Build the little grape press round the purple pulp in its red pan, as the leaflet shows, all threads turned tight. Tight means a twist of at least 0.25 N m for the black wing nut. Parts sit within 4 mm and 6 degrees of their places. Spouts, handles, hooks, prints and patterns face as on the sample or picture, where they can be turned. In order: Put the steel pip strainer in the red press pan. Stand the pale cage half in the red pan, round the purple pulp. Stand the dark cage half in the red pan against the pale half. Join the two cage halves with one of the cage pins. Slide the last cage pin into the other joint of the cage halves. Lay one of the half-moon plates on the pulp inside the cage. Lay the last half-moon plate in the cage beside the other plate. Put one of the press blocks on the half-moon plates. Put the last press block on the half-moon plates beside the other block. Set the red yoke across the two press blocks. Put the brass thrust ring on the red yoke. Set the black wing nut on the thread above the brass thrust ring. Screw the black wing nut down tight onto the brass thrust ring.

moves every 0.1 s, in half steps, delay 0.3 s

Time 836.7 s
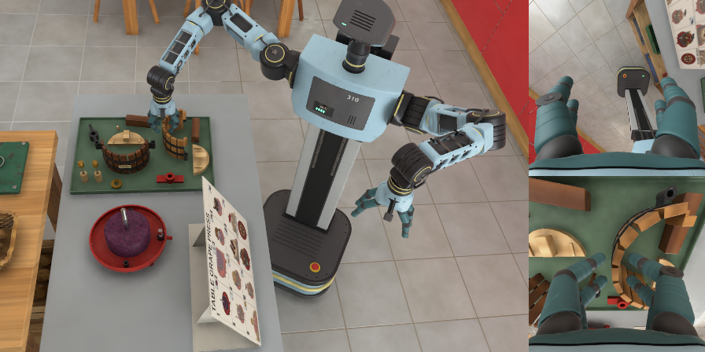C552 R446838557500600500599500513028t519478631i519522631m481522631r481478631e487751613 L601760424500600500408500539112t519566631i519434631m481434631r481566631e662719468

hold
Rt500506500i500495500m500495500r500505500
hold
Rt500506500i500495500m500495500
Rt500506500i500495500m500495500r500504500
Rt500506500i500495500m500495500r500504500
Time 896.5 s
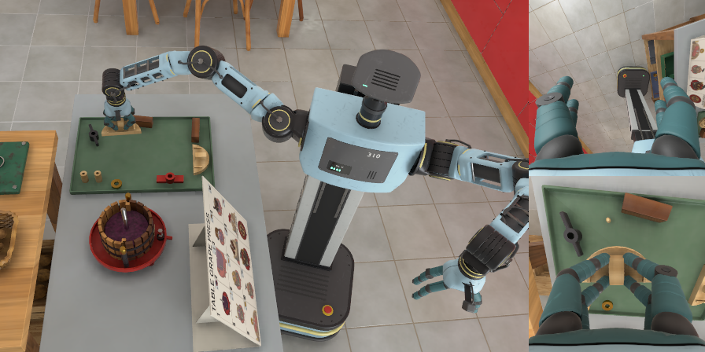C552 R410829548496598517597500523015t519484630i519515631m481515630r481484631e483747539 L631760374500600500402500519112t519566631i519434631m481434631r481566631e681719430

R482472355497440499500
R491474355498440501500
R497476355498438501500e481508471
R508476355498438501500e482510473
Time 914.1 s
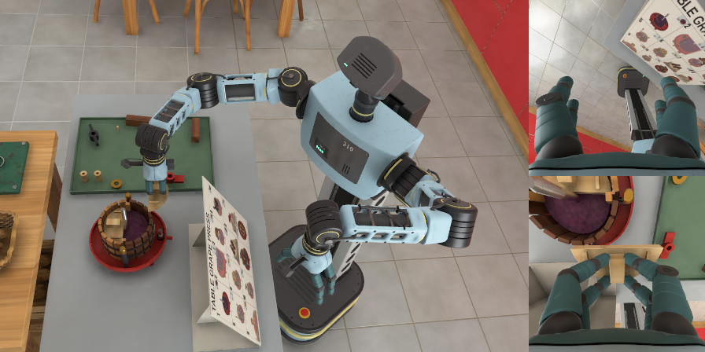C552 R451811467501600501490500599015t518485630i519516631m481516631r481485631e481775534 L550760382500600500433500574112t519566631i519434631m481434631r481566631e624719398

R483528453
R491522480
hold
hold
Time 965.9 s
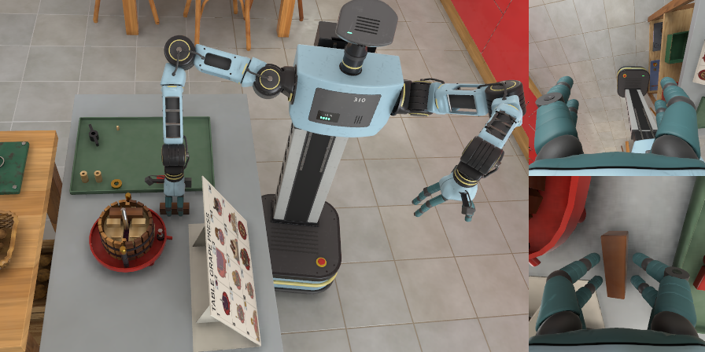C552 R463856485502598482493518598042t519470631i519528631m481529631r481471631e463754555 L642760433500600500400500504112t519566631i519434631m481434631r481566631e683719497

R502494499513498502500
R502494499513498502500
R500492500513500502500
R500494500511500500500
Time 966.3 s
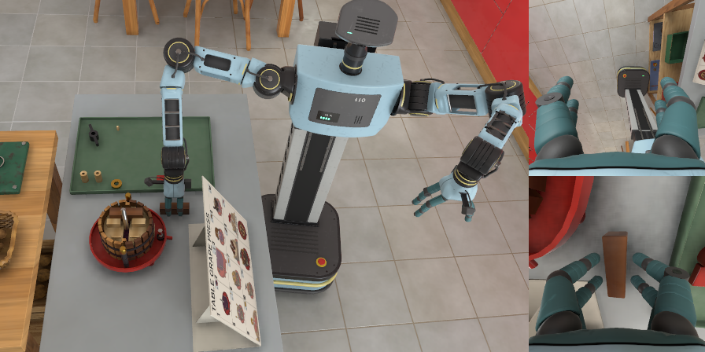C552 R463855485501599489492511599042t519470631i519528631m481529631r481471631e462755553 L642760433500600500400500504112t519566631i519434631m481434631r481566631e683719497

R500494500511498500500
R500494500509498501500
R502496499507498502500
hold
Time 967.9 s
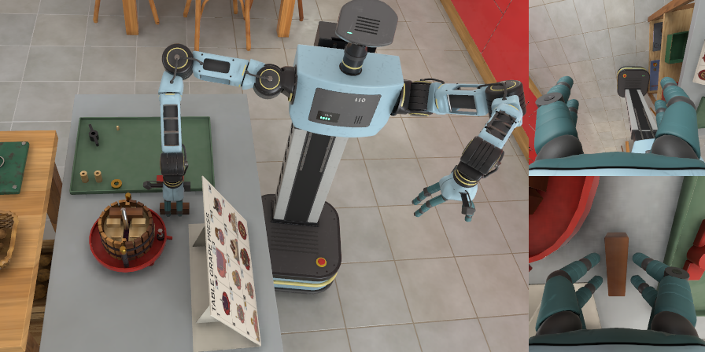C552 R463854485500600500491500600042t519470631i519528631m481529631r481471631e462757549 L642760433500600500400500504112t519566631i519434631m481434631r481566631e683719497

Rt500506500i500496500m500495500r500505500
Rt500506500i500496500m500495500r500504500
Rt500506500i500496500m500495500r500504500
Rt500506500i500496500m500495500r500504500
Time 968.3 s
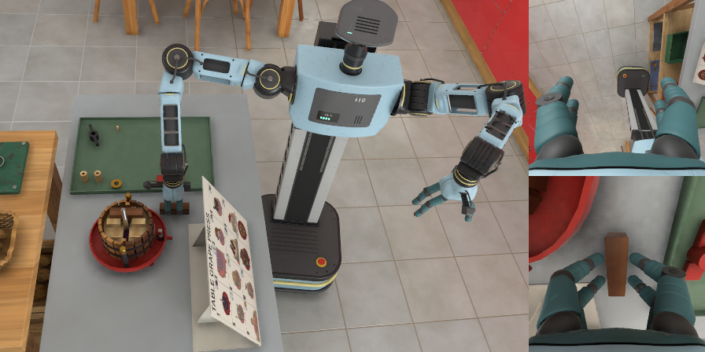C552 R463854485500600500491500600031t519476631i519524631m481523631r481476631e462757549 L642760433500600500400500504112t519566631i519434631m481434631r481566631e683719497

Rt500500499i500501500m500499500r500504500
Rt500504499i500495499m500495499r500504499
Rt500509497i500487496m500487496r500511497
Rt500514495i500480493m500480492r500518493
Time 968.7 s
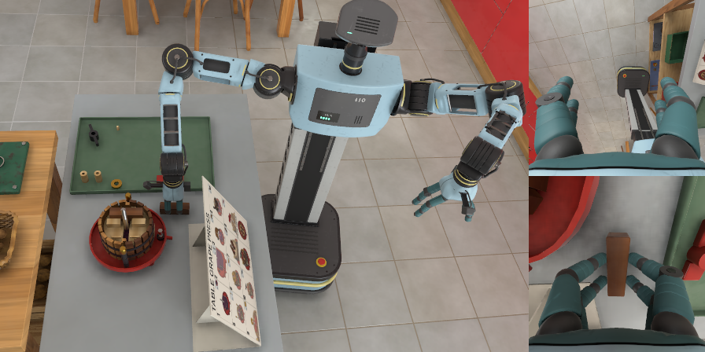C552 R463854485500600500491500600025t519481632i519522631m481520632r481478631e462757549 L642760433500600500400500504112t519566631i519434631m481434631r481566631e683719497

Ri500479492m500479491r500519493
Rt500513495m500480492
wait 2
R503484501
R503466501
R503434501
R503406501
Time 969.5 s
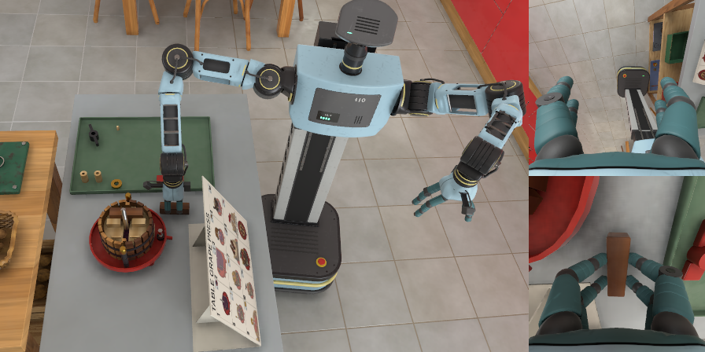C552 R463854485500600500491500600022t519482631i519520631m481519631r481480631e462757549 L642760433500600500400500504112t519566631i519434631m481434631r481566631e683719497

R501380504
R501364504
R503354503e512480538
R502350499e510488533
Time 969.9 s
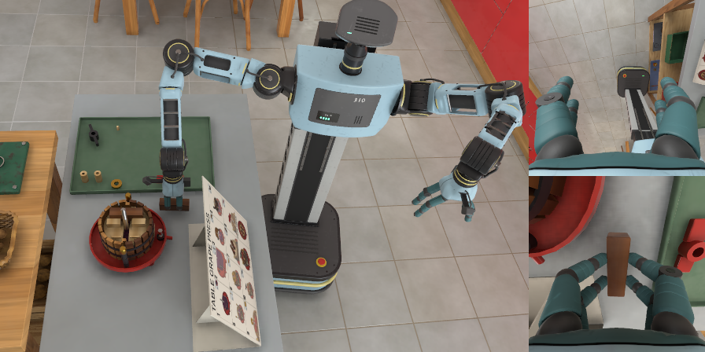C552 R463844485500600499491501600022t519482631i519521631m481519631r481480631e463753554 L642760433500600500400500504112t519566631i519434631m481434631r481566631e683719497

R496350495e505498520
R491352486
R478358469
R465368451
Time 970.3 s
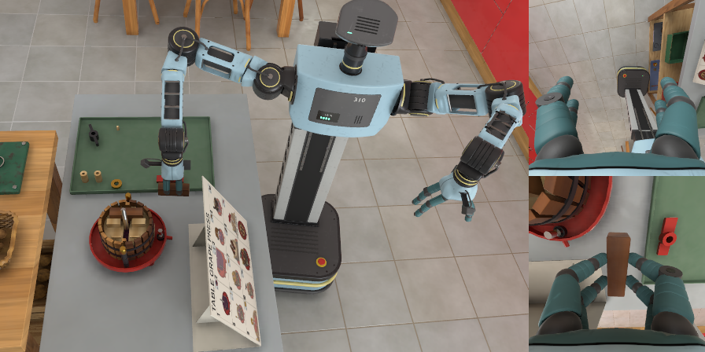C552 R463824485499600499491501600022t519482631i519521631m481519631r481480631e464750559 L642760433500600500400500503112t519566631i519434631m481434631r481566631e683719497

R449390427
R435416408500502500500
R426448395
R422476388
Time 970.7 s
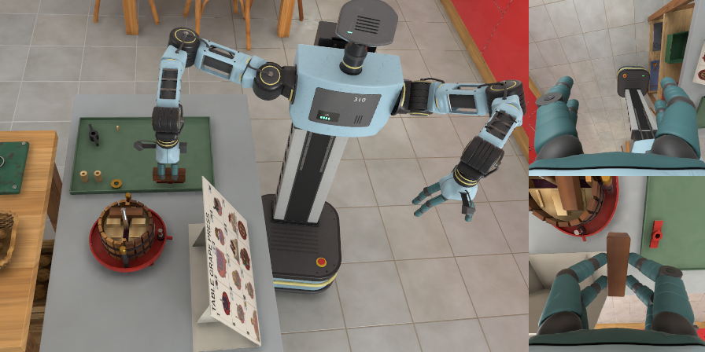C552 R460801481499600499491501600022t519482631i519521631m481519631r481480631e464751557 L642760433500600500400500504112t519566631i519434631m481434631r481566631e683719497

R420506384500502500500
R424532387
R435564400
R446590415
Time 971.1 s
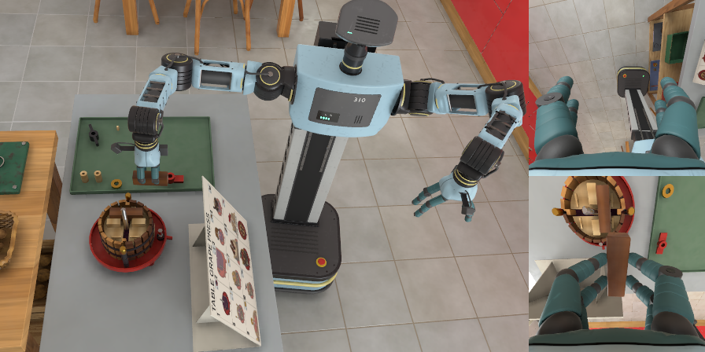C552 R446790463500600499492501600022t519482631i519520631m481519631r481480631e462762531 L642760433500600500400500504112t519566631i519434631m481434631r481566631e683719497

R461606439
R474608463
R485592482
R493568492
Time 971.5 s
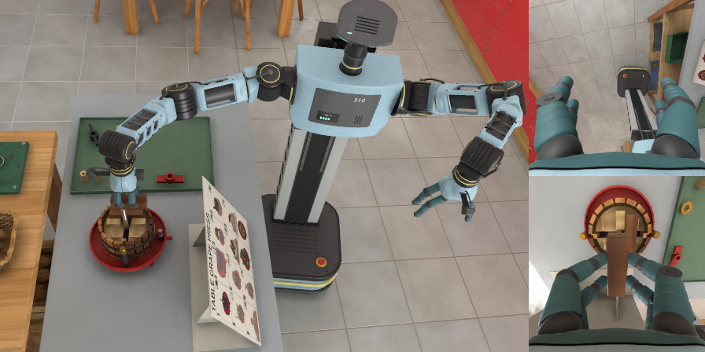C552 R436798448502600500492500600022t519482631i519520631m481519631r481480631e467766515 L642760433500600500400500504112t519566631i519434631m481434631r481566631e683719497

R499540498
hold
hold
hold
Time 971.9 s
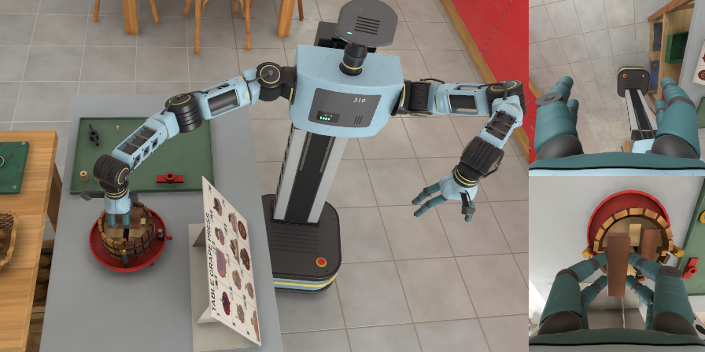C552 R432814443501600500492500600022t519482631i519520631m481519631r481480631e470769510 L642760433500600500400500504112t519566631i519434631m481434631r481566631e683719497

hold
hold
hold
hold
hold
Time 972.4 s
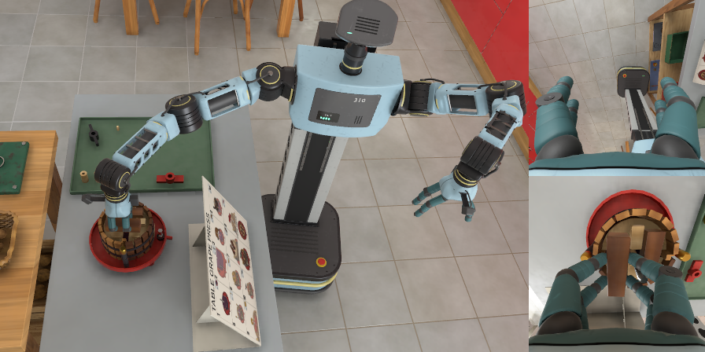C552 R432816443500600500492500600022t519482631i519520631m481519631r481480631e470770510 L642760433500600500400500504112t519566631i519434631m481434631r481566631e683719497

hold
R503496503
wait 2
R503506509500496500500
R503518516500494500500
R504526518500494500500
R503530514
R503530508
R503528503
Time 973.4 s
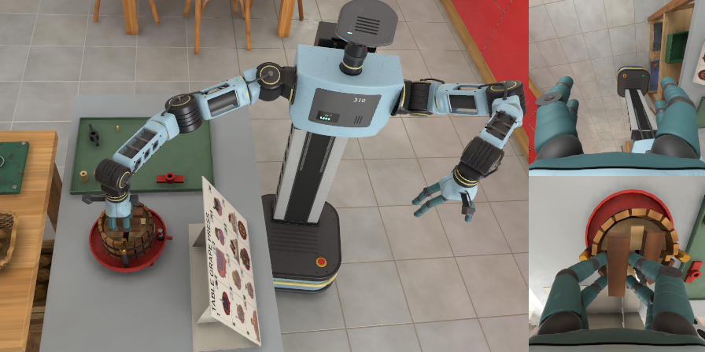C552 R432818444500600500490500600022t519482631i519520631m481519631r481480631e469771512 L642760433500600500400500504112t519566631i519434631m481434631r481566631e683719497

R503526503
R503522501
R503516503t500512496m500480492r500518493
R503508503
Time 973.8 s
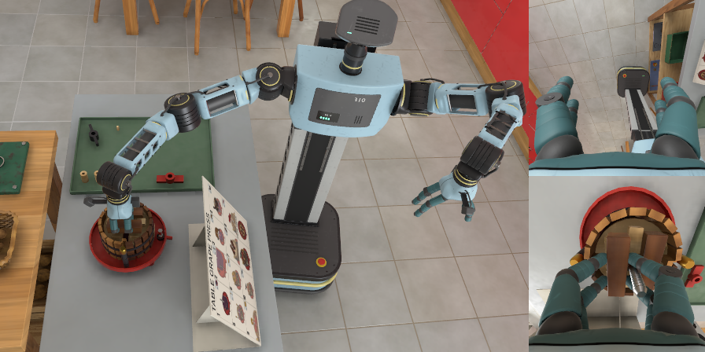C552 R432823445500600500489500599022t519482631i519520631m481519631r481480631e468773513 L642760433500600500400500504112t519566631i519434631m481434631r481566631e683719497

hold
hold
R500500500500500500500
hold
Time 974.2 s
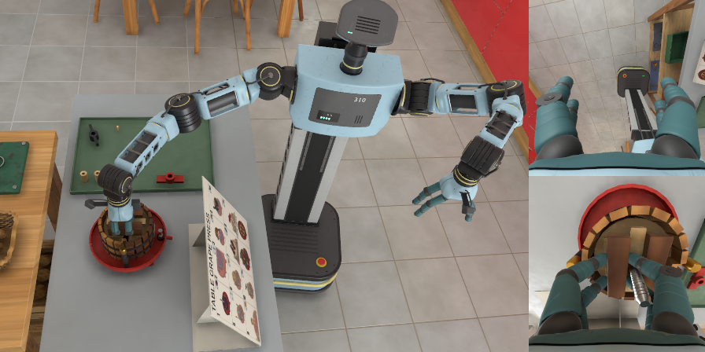C552 R432825445500600499489501599022t519482631i519521631m481519631r481480630e469773513 L642759434500600500400500504112t519566631i519434631m481434631r481566631e683719497

hold
hold
R501498502500500500500
hold
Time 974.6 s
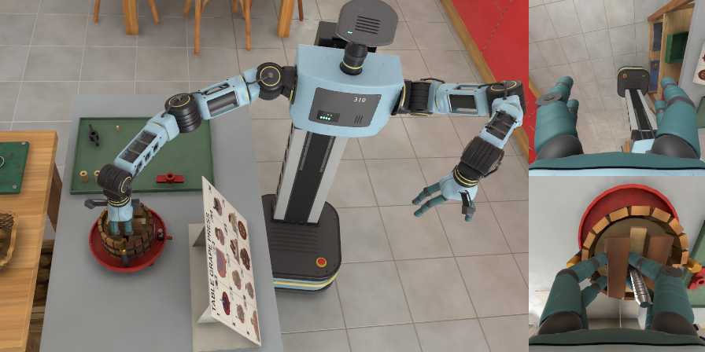C552 R432825445500600499489501599022t519482631i519521631m481519631r481481630e469773513 L642760433500600500400500504112t519566631i519434631m481434631r481566631e683719497

hold
hold
hold
hold
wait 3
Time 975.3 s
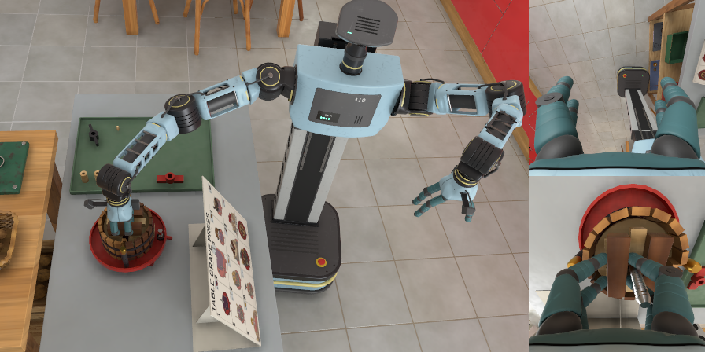C552 R432824445501600499489501599022t519482631i519521631m481519631r481480630e469773513 L642760433500600500400500504112t519566631i519434631m481434631r481566631e683719497

Rt500506498i500488496m500489496r500510497
Rt500501500i500499500m500499500r500501500
Rt500498500i500502500m500502500r500498500
Rt500496500i500504500m500504500r500496500
Rt500496500i500504500m500504500r500496500
hold
Rt500497500i500501500r500499500
Rt500498500
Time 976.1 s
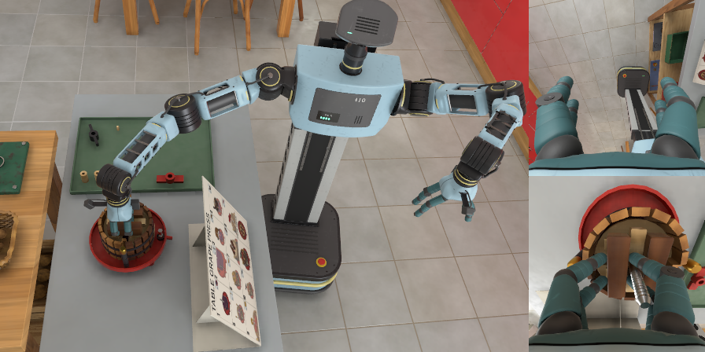C552 R432825445501600499489501599030t519478631i519524631m481523631r481477631e469773513 L642760433500600500400500504112t519566631i519434631m481434631r481566631e683719497

Rr500501500
hold
hold
hold
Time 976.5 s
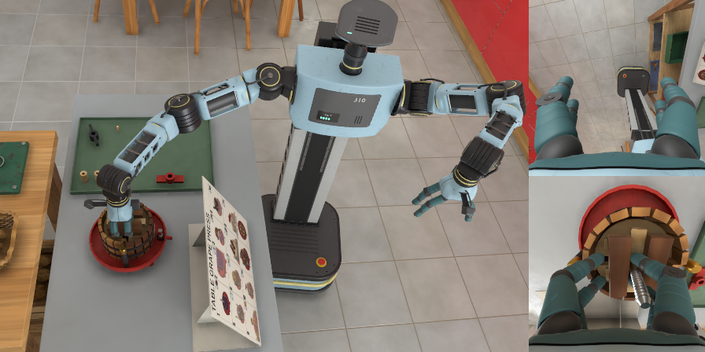C552 R432825445501600499489501599034t519476631i519526631m481524631r481476631e469773513 L642760433500600500400500504112t519566631i519434631m481434631r481566631e683719497

hold
hold
R503496503
R505494502501500502500
hold
R503496503
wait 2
Rt500505500i500495500m500494500r500504501
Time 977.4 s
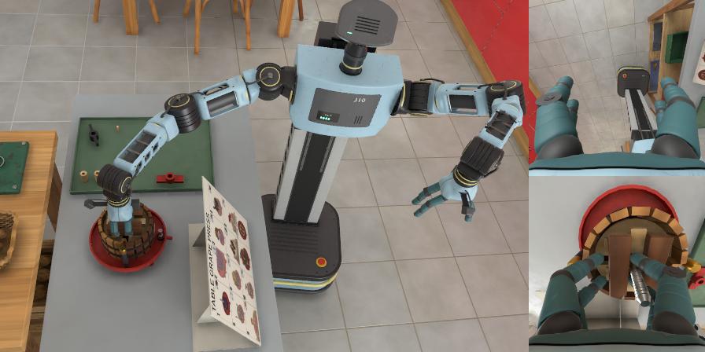C552 R432824445500600499489501599034t519475631i519526631m481524631r481476631e468773513 L642760433500600500400500504112t519566631i519434631m481434631r481566631e683719497

R503500503
Rt500505500i500495500m500494500r500504500
Rt500505500i500494500m500499500
Rt500501500i500499499m500498499
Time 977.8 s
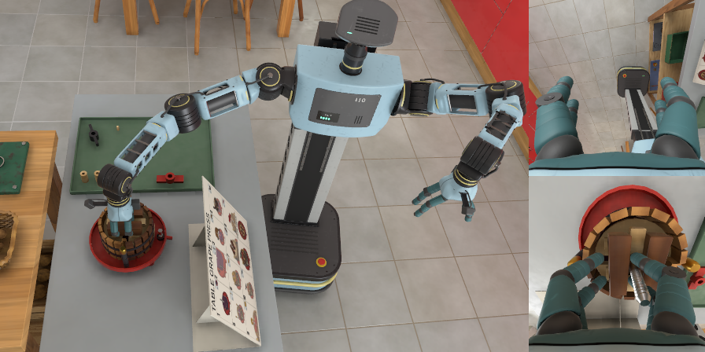C552 R432824445500600499489501599030t519478631i519524631m481523631r481478631e468773513 L642760433500600500400500504112t519566631i519434631m481434631r481566631e683719497

Rt500505498i500491497m500490496r500510497
Rt500509496i500484494m500482493r500517494
Rt500513495i500479492m500478492r500521492
Rm500479492
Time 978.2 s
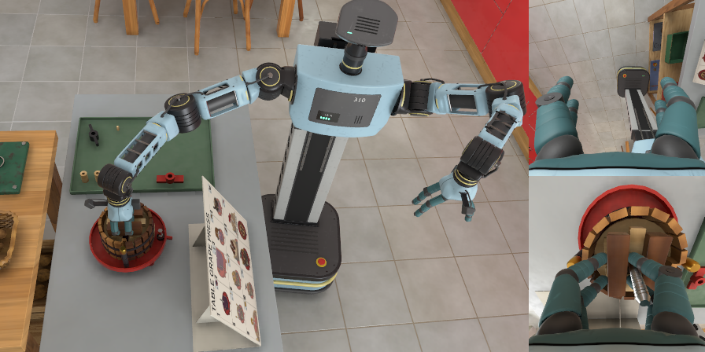C552 R432824445500600499489501599025t519481631i519522632m481521632r481479631e468773513 L642760433500600500400500504112t519566631i519434631m481434631r481566631e683719497

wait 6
R503496503501498502500
R503496503503498503500
R503496503504498505500
hold
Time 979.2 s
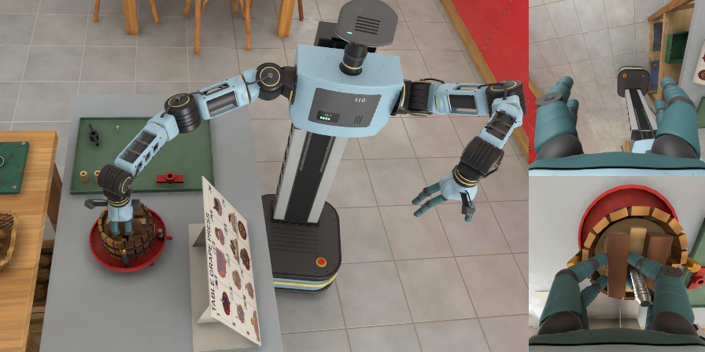C552 R432824445500600499489501599023t519482630i519521631m481519631r481480631e468773513 L642760433500600500400500504112t519566631i519434631m481434631r481566631e683719497

R505496502501500504500
R505496502501500504500
R503496503502498506500
R503496503504498505500
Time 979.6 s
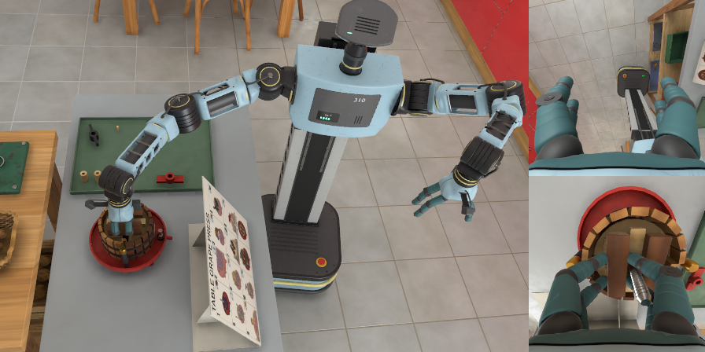C552 R432824445498600501488499599023t519482630i519521631m481519631r481480631e469773513 L642760433500600500400500504112t519566631i519434631m481434631r481566631e683719497

hold
R505498502503500503500
R505500502501500504500
R503504503
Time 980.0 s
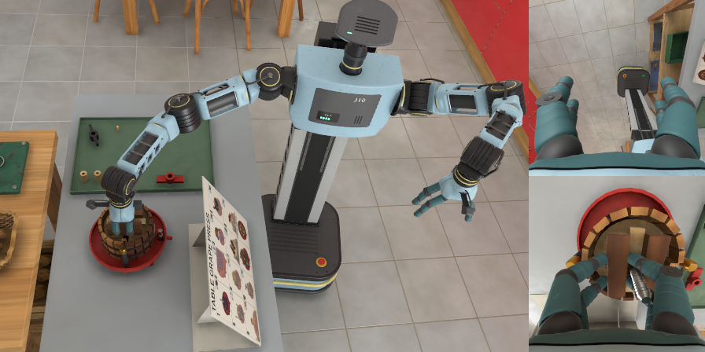C552 R432824445495600503488497599023t519482630i519521631m481519631r481480631e469773513 L642760433500600500400500504112t519566631i519434631m481434631r481566631e683719497

R503506503
R501506504
R503504503
hold
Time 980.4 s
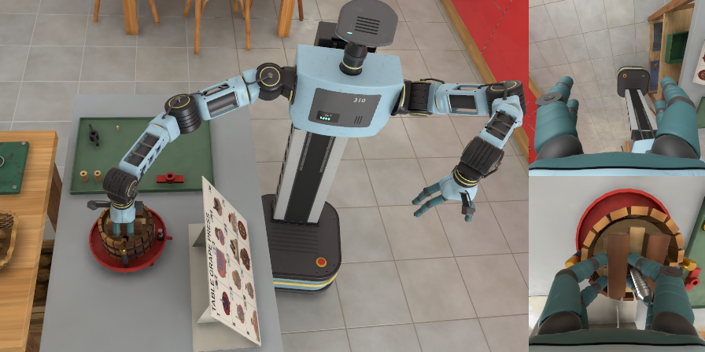C552 R432825445494600504488496599023t519482630i519521631m481519631r481480631e469773513 L642760433500600500400500504112t519566631i519434631m481434631r481566631e683719497

hold
Rt500509497i500485495m500485495r500516494
Rt500503499i500495498m500495498r500505498
Rt500499500i500501500m500501500r500499500
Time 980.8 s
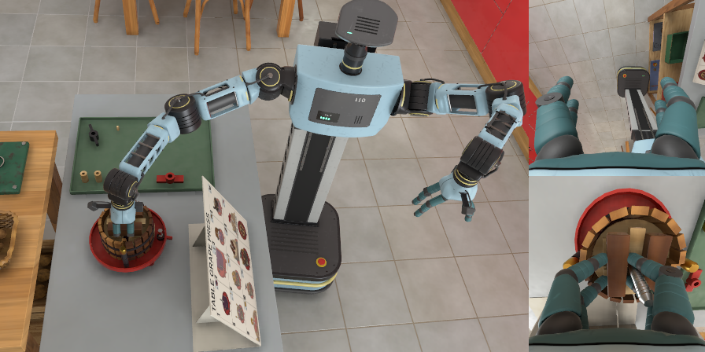C552 R432825445494600504488496599023t519482630i519521631m481519631r481480631e469773513 L642760433500600500400500504112t519566631i519434631m481434631r481566631e683719497

Rt500497500i500503500m500503500r500497500
Rt500496500i500504500m500504500r500496500
hold
Ri500501500m500503500
hold
Ri500499500m500502500
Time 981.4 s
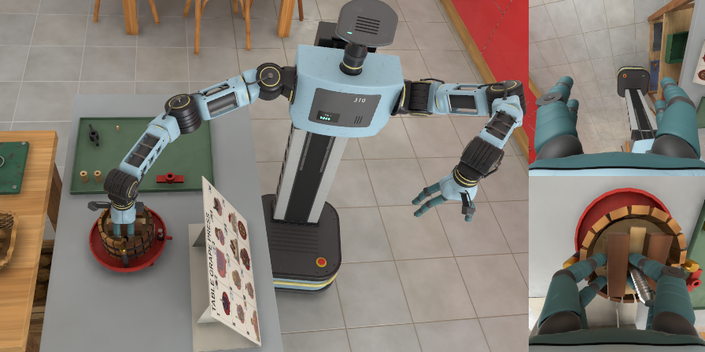C552 R432826445494600504488496599032t519477631i519525631m481523631r481476631e469774513 L642760433500600500400500504112t519566631i519434631m481434631r481566631e683719497

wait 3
Rm500499500
hold
hold
R501480502t500495500i500504500m500505500r500496500
R501458502
R503420501t500495500i500504500r500496500
R506394504
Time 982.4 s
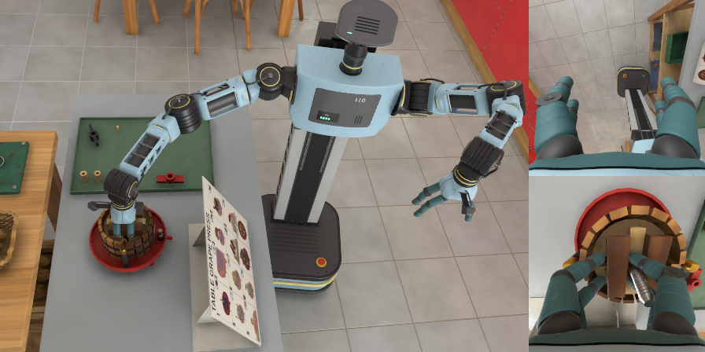C552 R432826445494600504488496599031t519477631i519524631m481524631r481475631e469774513 L642760433500600500400500504112t519566631i519434631m481434631r481566631e683719497

R520392520
R536410540499500498500
R560452566
R578492587499500496500
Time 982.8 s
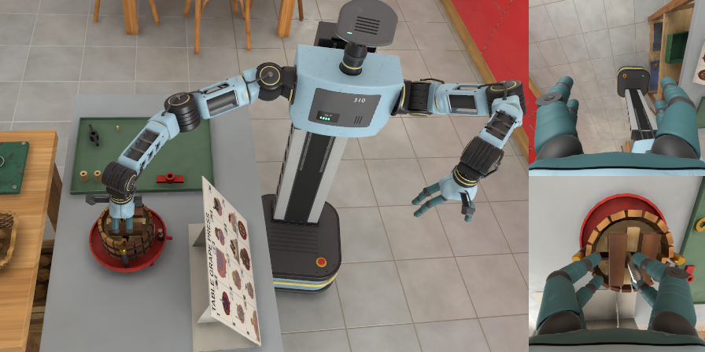C552 R433814445494600503488496599041t519471631i519528631m481529631r481471631e468769513 L642760433500600500400500504112t519566631i519434631m481434631r481566631e683719497

R588526603
R592544614
R585554620500500494500
R575558626
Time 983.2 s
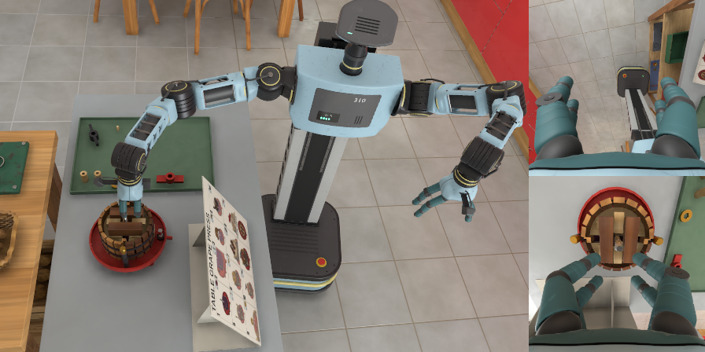C552 R439806453493600502488497599041t519471631i519528631m481529631r481471631e464767524 L642760433500600500400500504112t519566631i519434631m481434631r481566631e683719497

R560560634501502491500e520412616
R545560639501502491500
R529560642499502492500
R515560643499502492500
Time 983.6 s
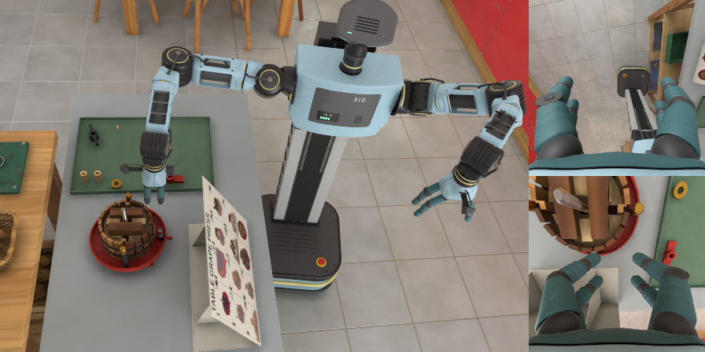C552 R452813470494600501487498599041t519471631i519528631m481529631r481471631e462754546 L642760433500600500400500503112t519566631i519434631m481434631r481566631e683719497

R504560643
R496562637498502494500e547460579
R492568622
R491572601499502496500
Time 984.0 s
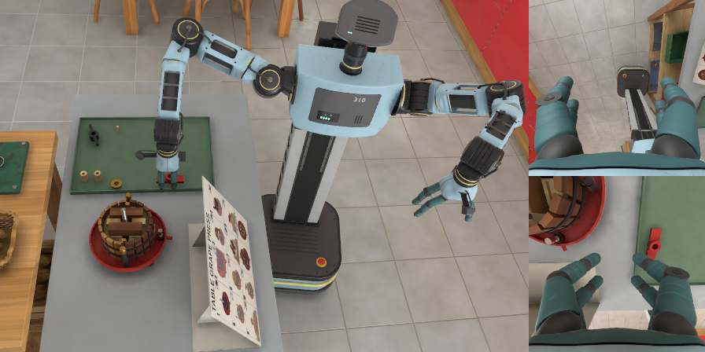C552 R458824494497600501488499599041t519471631i519528631m481529631r481471631e469739566 L642760433500600500400500503112t519566631i519434631m481434631r481566631e683719497

R495564570
R498552541
R500532519
R501516508
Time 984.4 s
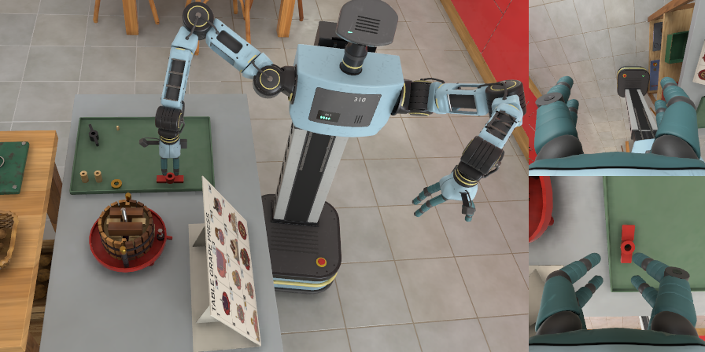C552 R457835513500600499489501599041t519471631i519528631m481529631r481471631e474736574 L642760434500600500400500503112t519566631i519434631m481434631r481566631e683719497

hold
hold
hold
hold
